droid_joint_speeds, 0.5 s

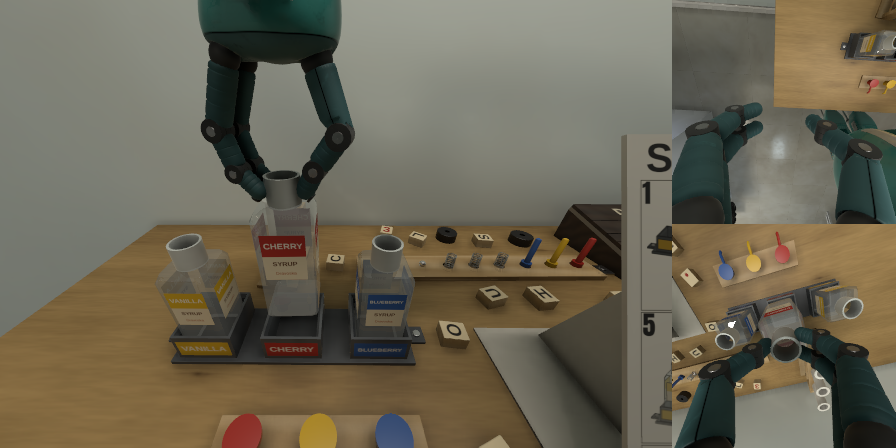R joints 103 31 -74 100 95 -87 12, 389 46 222, 0 4 -100, 21 98 4, 22, tips 0 -20 145, 12 19 146, -12 20 147. L joints 67 126 -41 122 -56 92 -66, 277 423 362, 0 0 -100, 0 -100 0, 47, tips 0 33 146, 12 -32 147, -12 -32 147. Torso joints 471. Base. Head 0 30. Camera 198 0 288, 87 0 -50, 0 -100 0

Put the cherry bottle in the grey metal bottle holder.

[-0.05, -0.04, -0.05, -0.02, -0.07, 0.04, 0.04, 0.94, 0.000, 0.000, 0.000, 0.000, 0.000, 0.000, 0.000, 0.000, 0.000, 0.00, 0.00, 0.00, 0.00, 0.00, 0.00, 0.00, 0.62, 0.000, 0.000, 0.000, 0.000, 0.000, 0.000, 0.000, 0.000, 0.000, 0.000, 0.000, 0.000, 0.000, 0.00, 0.00]
